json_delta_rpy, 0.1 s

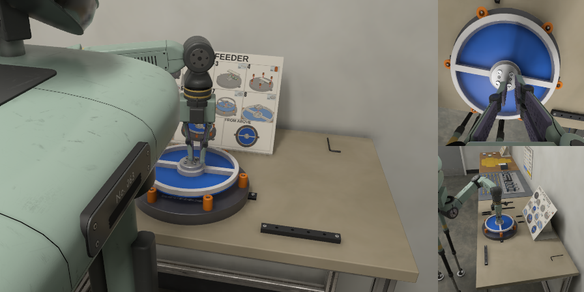R 616 -115 112, 1 0 -100, 19 -98 0, 14. Base. Camera -261 -306 589, 88 14 -45, 17 -98 4

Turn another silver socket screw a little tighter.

{"arm": {"position": {"x": -2.8, "y": -0.1, "z": -1.1}, "rotation": {"roll": -0.1, "pitch": 0.1, "yaw": 3.9}}}
